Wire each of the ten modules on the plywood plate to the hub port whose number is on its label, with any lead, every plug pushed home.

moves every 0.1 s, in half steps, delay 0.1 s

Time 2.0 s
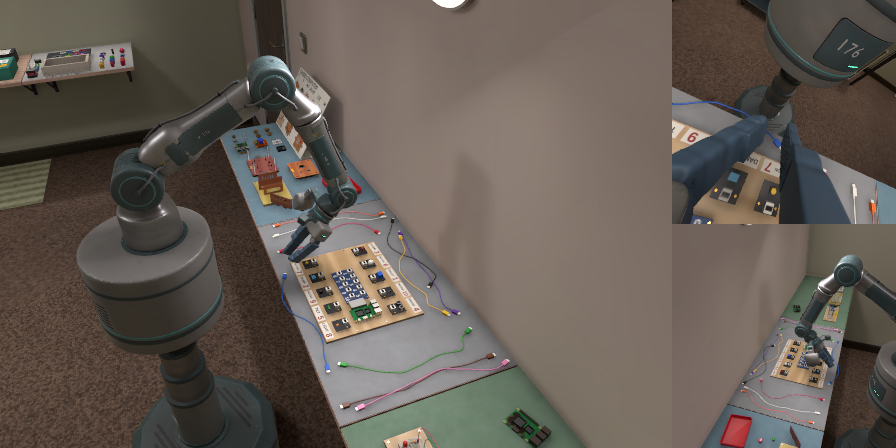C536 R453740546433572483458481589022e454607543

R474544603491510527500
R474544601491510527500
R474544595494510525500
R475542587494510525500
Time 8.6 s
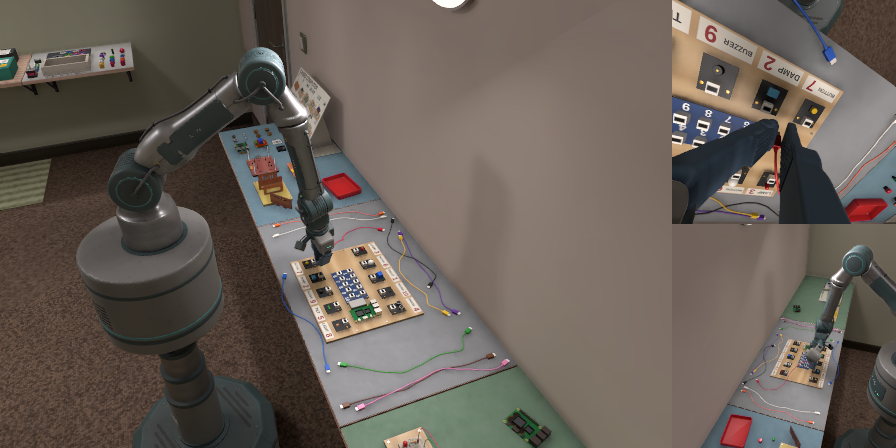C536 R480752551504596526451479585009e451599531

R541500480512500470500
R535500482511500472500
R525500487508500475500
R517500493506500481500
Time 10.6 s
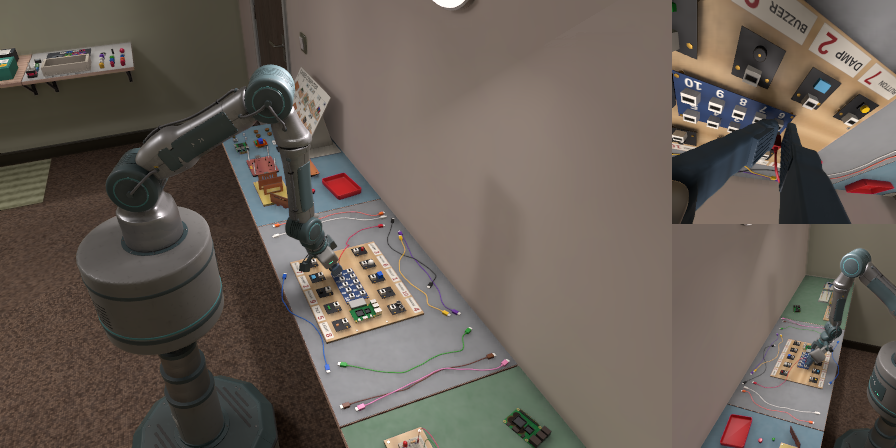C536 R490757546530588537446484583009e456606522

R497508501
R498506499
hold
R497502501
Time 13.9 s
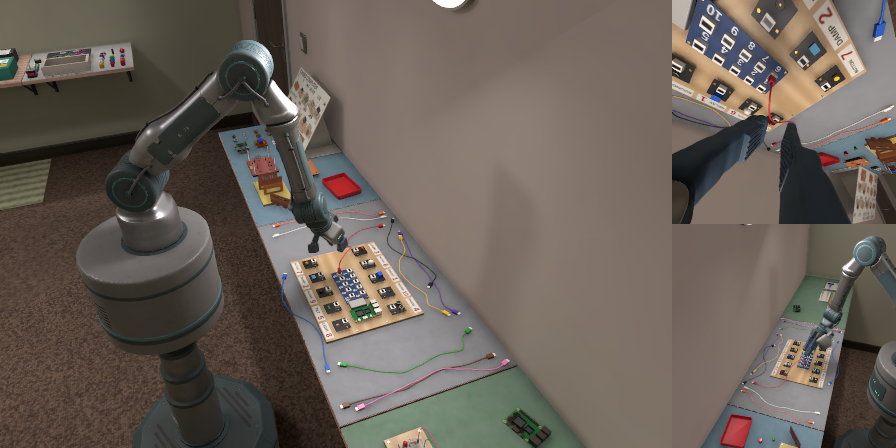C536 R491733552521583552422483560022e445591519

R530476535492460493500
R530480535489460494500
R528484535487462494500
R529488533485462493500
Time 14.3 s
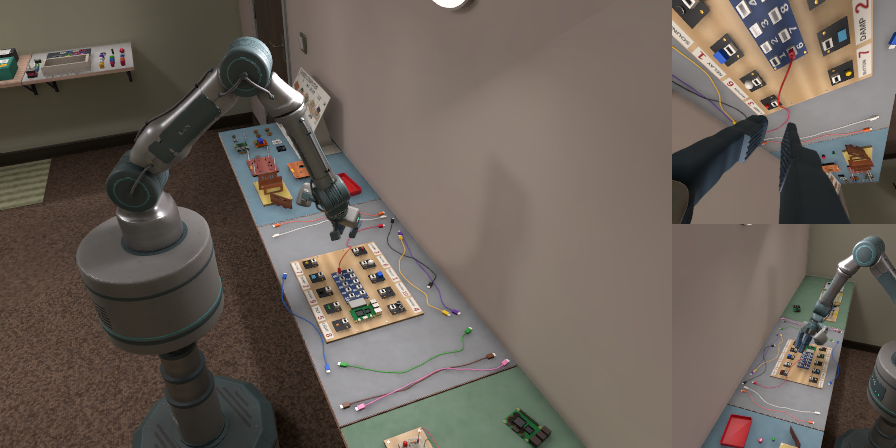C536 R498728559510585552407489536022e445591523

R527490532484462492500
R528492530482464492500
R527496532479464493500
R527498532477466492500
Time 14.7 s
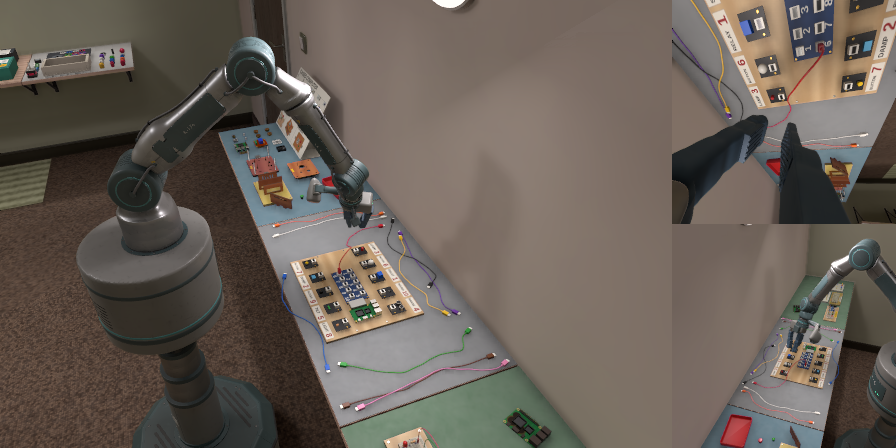C536 R504727566501590544401496511022e446592530

R528500530475466492500
R525500527476468490500
R525502527474468489500
R525502527474470489500
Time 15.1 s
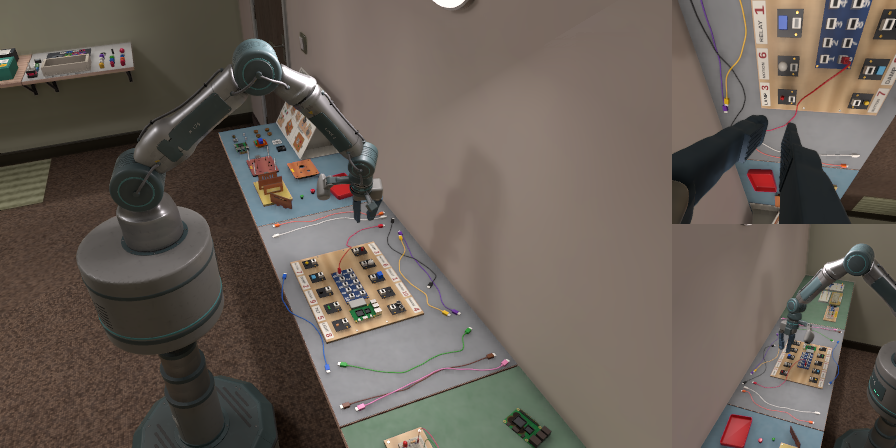C536 R510727572498596528401501488022e448596538

R524504529472472489500
R523508527470472488500
R523508527470472488500
R521508526470472488500
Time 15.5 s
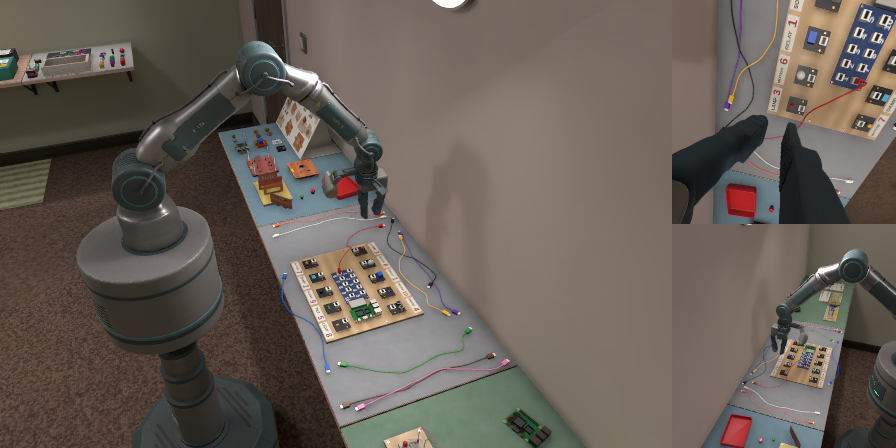C536 R515728577501600509406504467022e448600548

R521510524471474486500
R520512523470474483500
R517512525470476483500
R516512527470476483500
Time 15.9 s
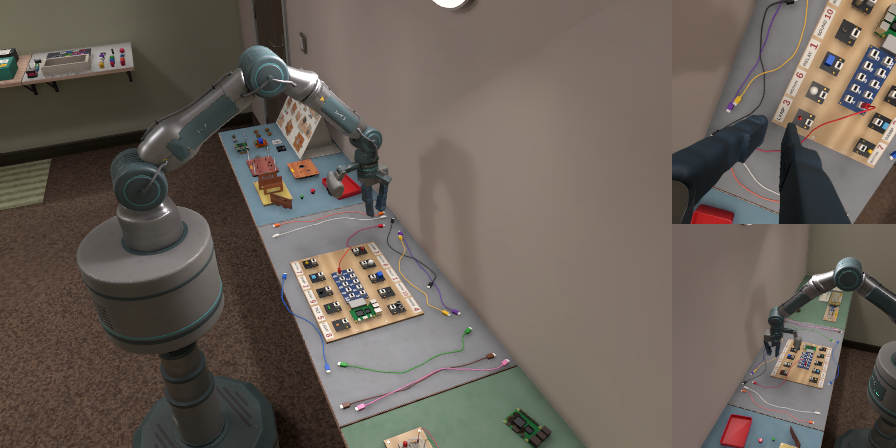C536 R520731582510599490414504450022e448605557

R517512525470476483500
R516514522470474482500
R516514522470474482500
R513516523473474480500
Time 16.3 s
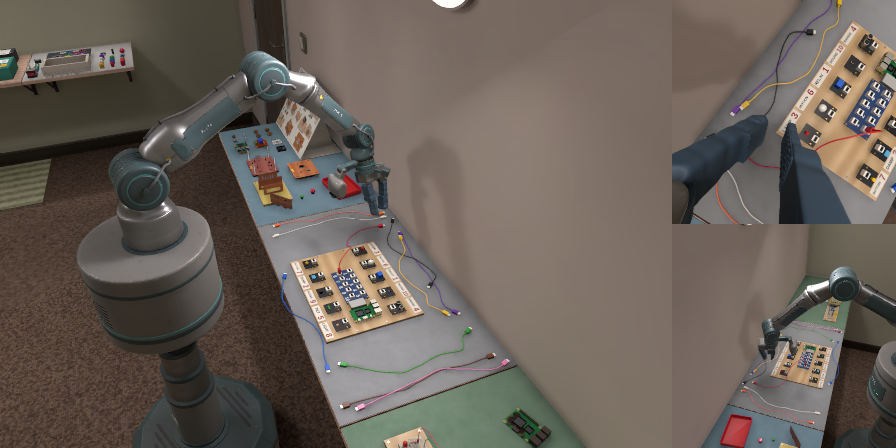C536 R524734587524593473424501435022e447612567

R513516525473474480500
R511518525473474480500
R509518522473474478500
R509518522475472479500
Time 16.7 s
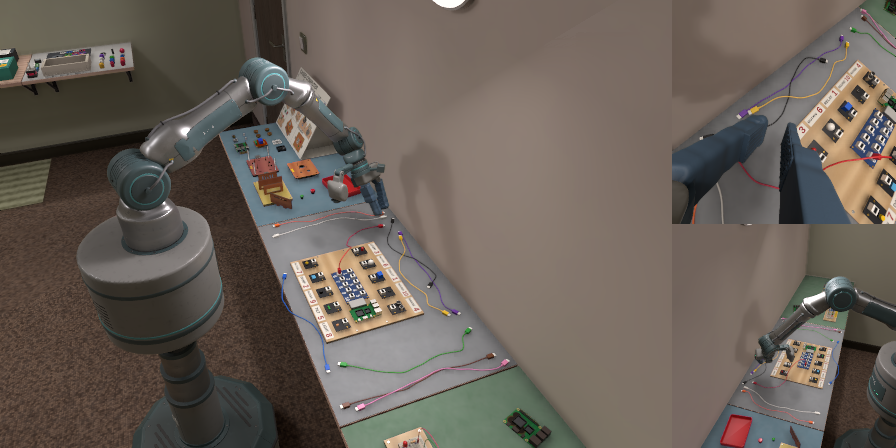C536 R527738592541583462436496423022e445619576

R507520523475472479500
R507520523477472480500
R504522525479470480500
R505522523479468480500
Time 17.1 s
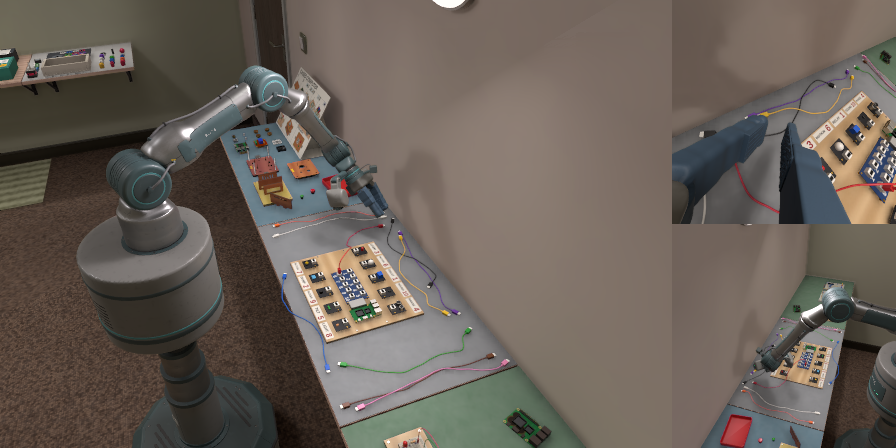C536 R529742597559569459451490413022e443626583

R502524524481466481500
R502526524483464482500
R502526524487464481500
R500528525489464484500
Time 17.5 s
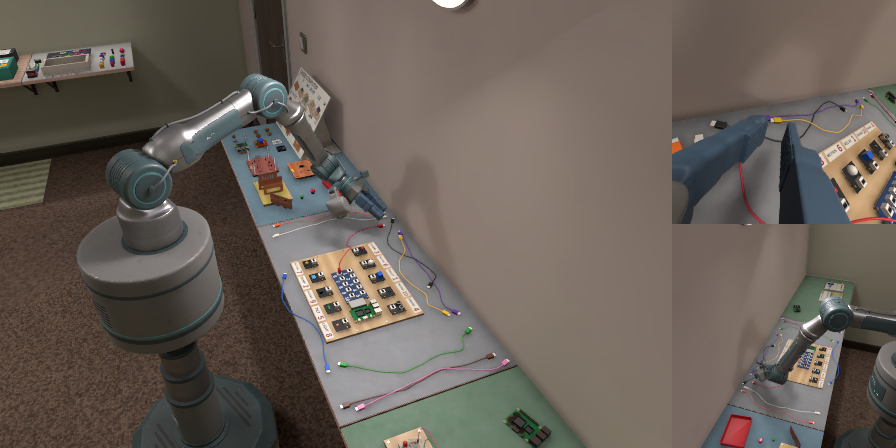C536 R530748602576555466470483406022e442633587

R500528525491462484500
R500528525494460485500
R497526520498462489500
R498522518501466492500
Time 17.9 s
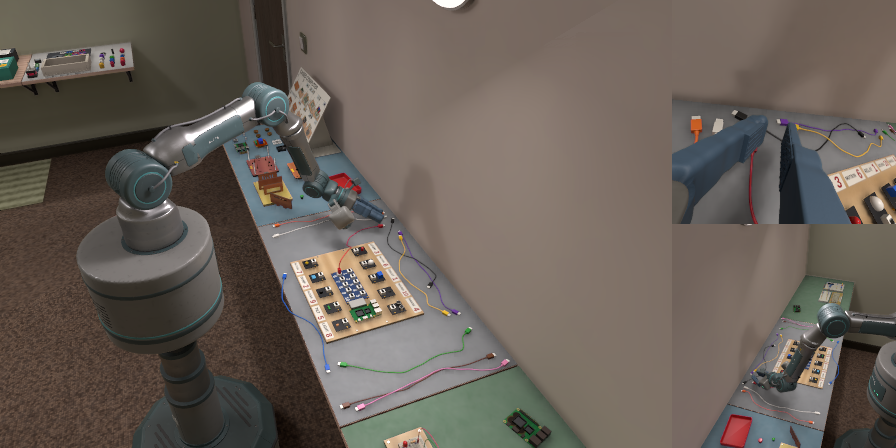C536 R531754608588544484493479403022e442640589

R497516514502472494500
R499510510501476496500
R498504506503482499500
R499500504503488499500
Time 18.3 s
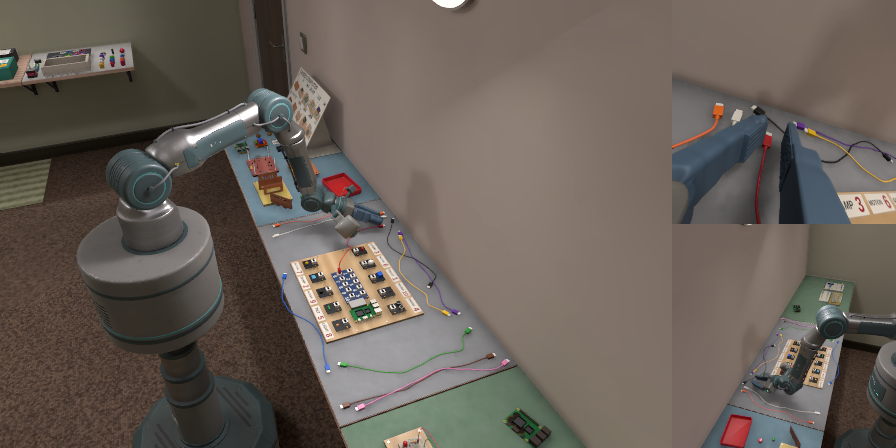C536 R530758611591541503512479403022e445643586

hold
hold
hold
hold
hold
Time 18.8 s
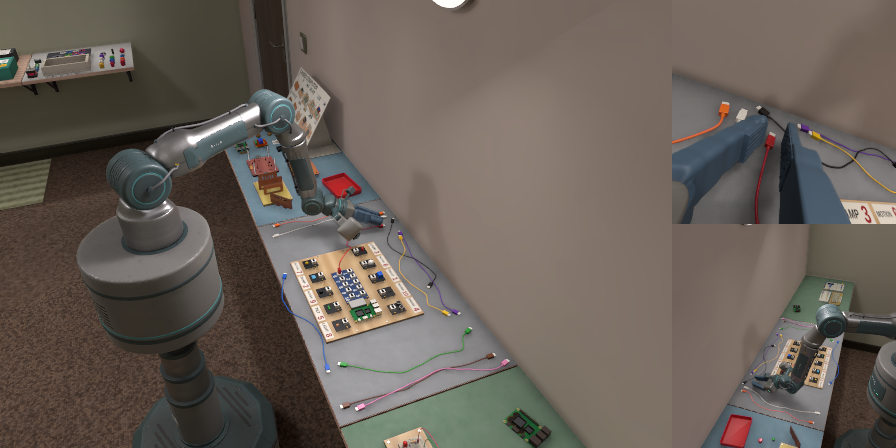C536 R530758611591540508517480403022e446643585

R499496497
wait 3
R504506501500502500494
R507516504501504498500
R507518504
R505514504
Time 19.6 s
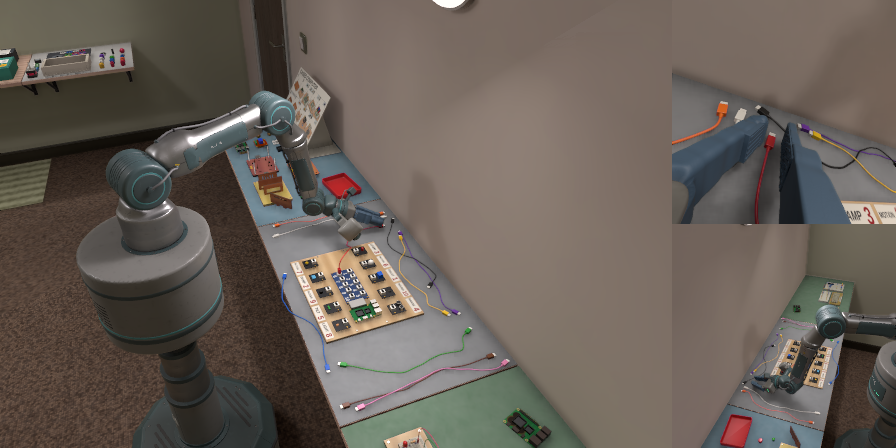C536 R531760612591540507516480403016e446645585

R502506501
R500506500
R498502499
R498504499
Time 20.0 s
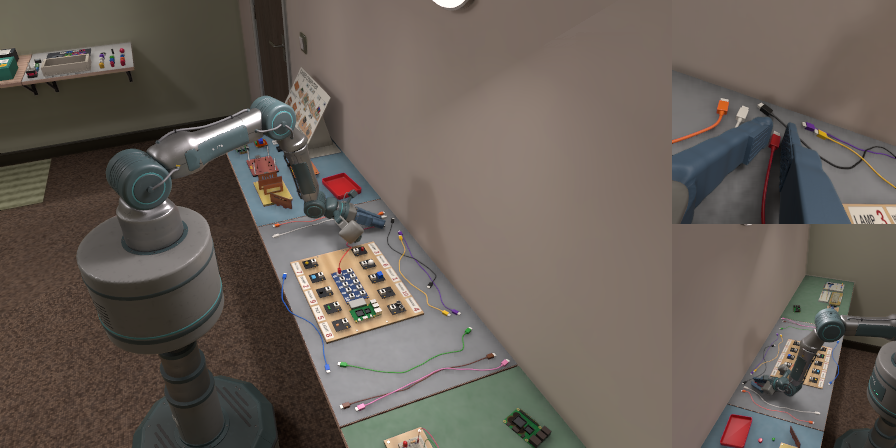C536 R532762612592539506515480403016e447648586

hold
R499504497497500501492
hold
hold
R499500497500500500500
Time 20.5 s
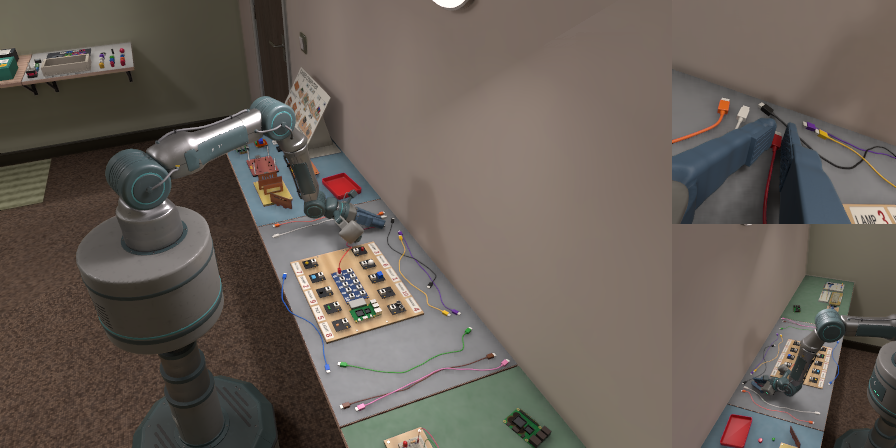C536 R532763613592539506515480403010e447649586

R499498497
R499492497500500500497
R495480496
R489466496
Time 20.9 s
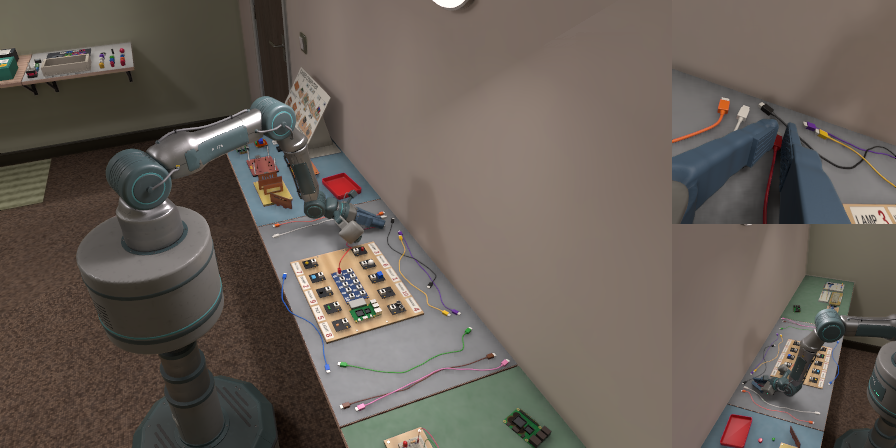C536 R532762612592540506515480403009e447648586

R486466497
hold
hold
R498498499
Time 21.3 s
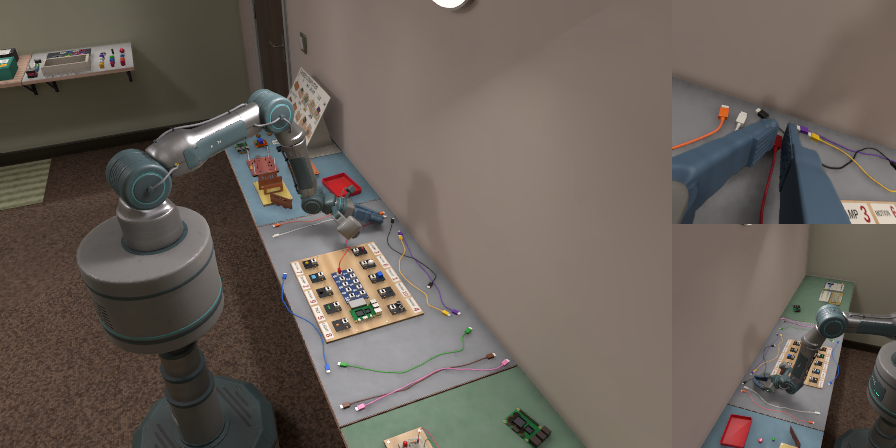C536 R531757612592539506515480403009e446643586

hold
hold
R498494499504504501500
R499492497509510503500
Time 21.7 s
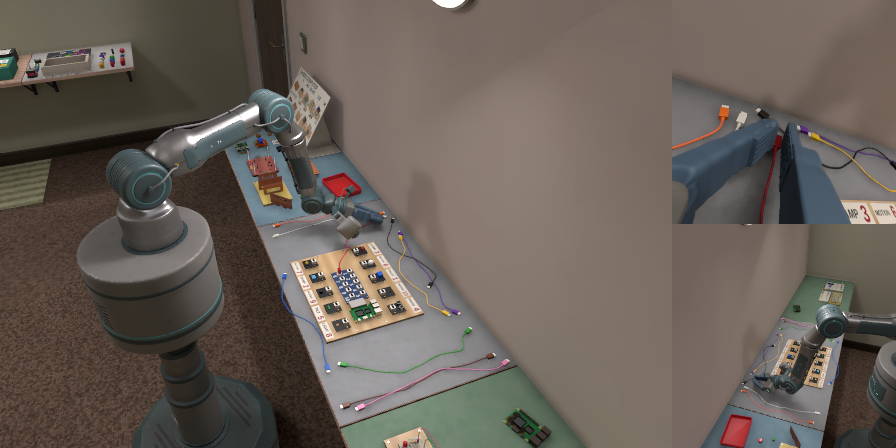C536 R531758612592540506515480403009e446643586

R499484496515516505500
R501480492519520506500
R502472488523524506500
R504466482527528507500
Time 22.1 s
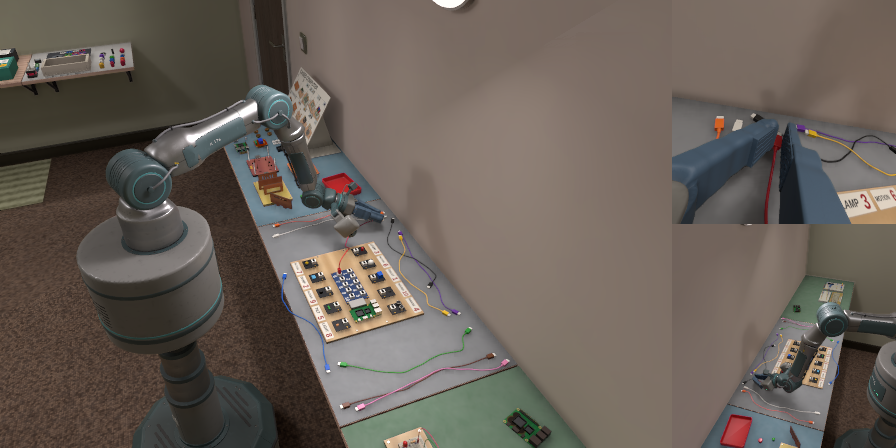C536 R531755611591543500504491400009e445640586

R506458481529530508500
R506456481527530509500
R506456481527528509500
R507456479528528510500
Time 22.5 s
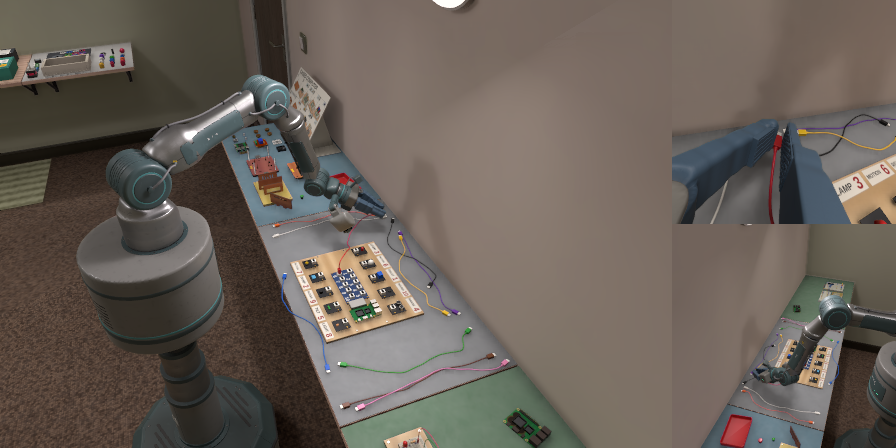C536 R532747608587548491484510402009e443633585

R506456477528530510500
R506456477527530507500
R504456476527530507500
R504458476527528509500
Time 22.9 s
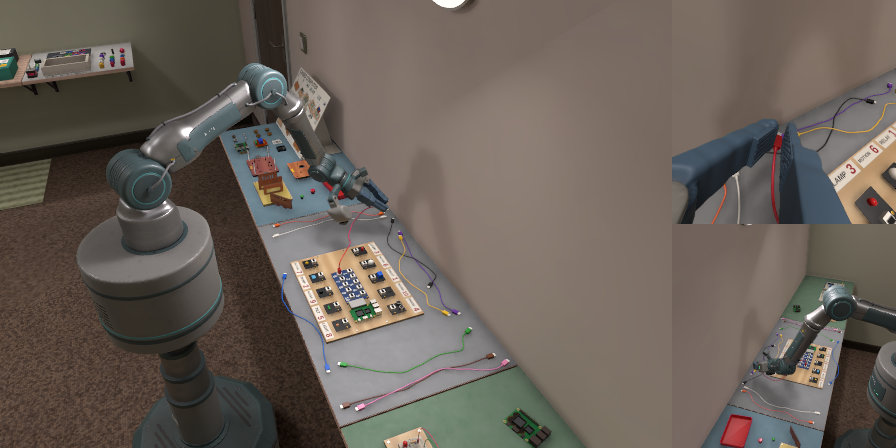C536 R534739603582555484464527411009e442623582

R502458475528528510500
R500460475528528510500
R500460475529530508500
R499462472527530507500
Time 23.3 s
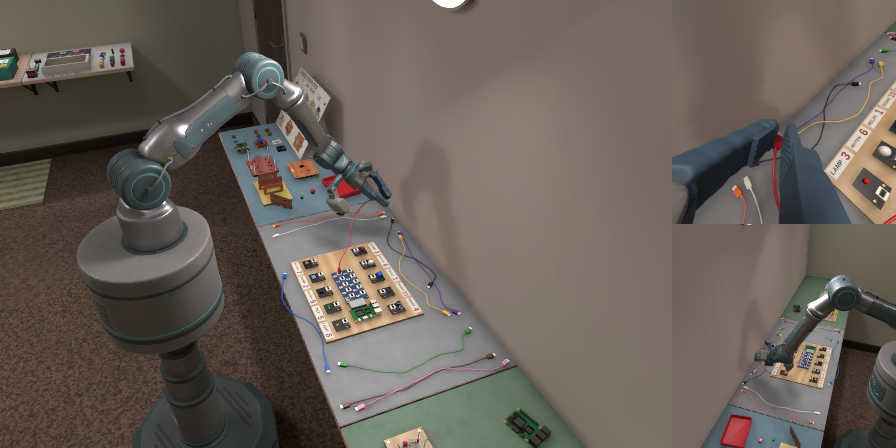C536 R534731599574564481446541426009e442615577

R496466473527530509500
R494468473527528509500
R495470471529528508500
R491474470529530508500
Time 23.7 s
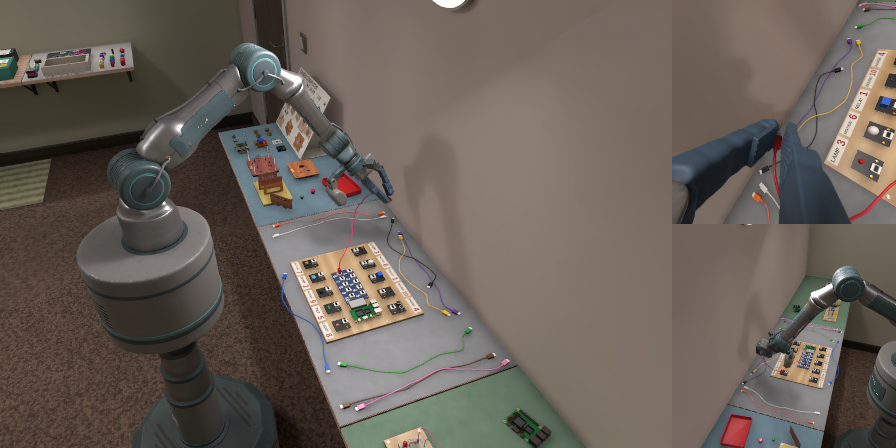C536 R534725593566572480430549448009e441607571

R489474471528530510500
R489476471527528509500
R487480470527528509500
R485484470527530509500
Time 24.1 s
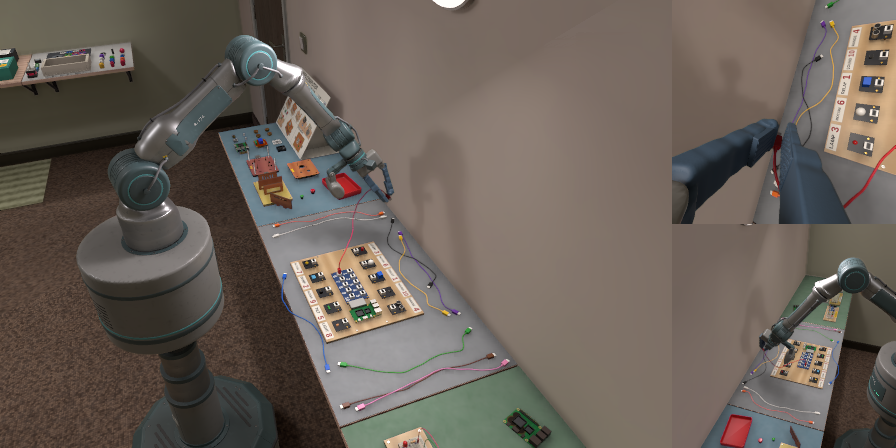C536 R533721588558579482419553473009e440601565

R482486471528530510500
R481488468529528508500
R479492468529528508500
R477496467527528507500
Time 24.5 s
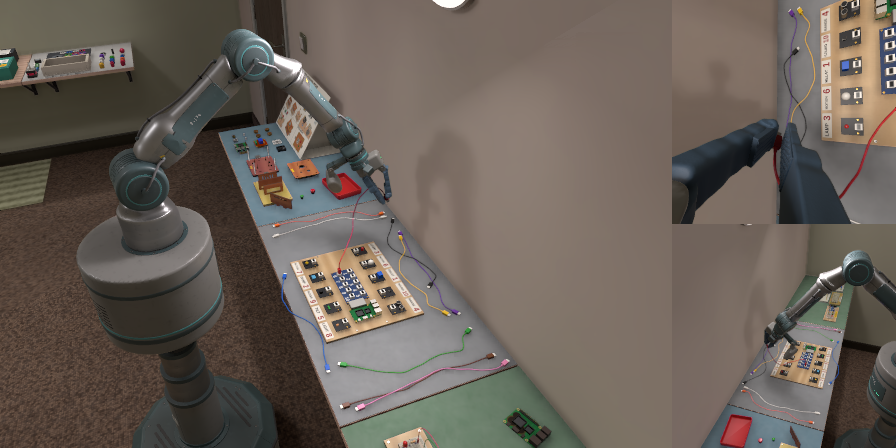C536 R530719582550586487414550501009e439595559

R477500469527530509500
R475502468527530509500
R475506468528528510500
R473510468529528508500
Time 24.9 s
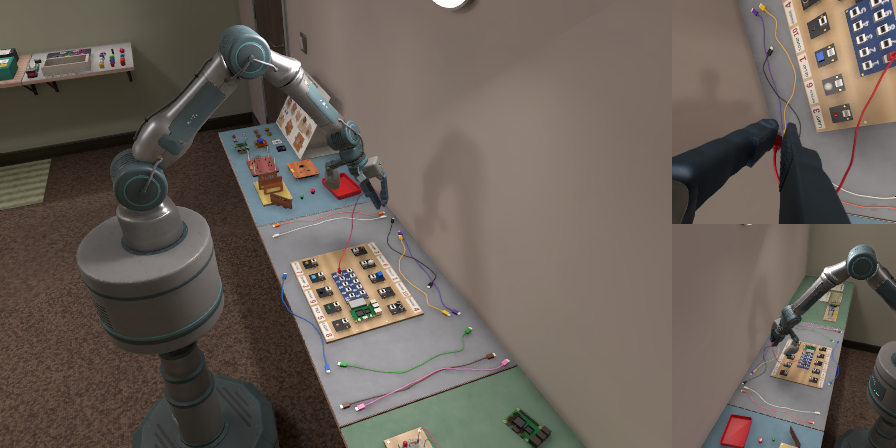C536 R526719575543590495414542528009e439591552

R471514467529528508500
R468520468527528509500
R468524468528528510500
R470528469527528509500
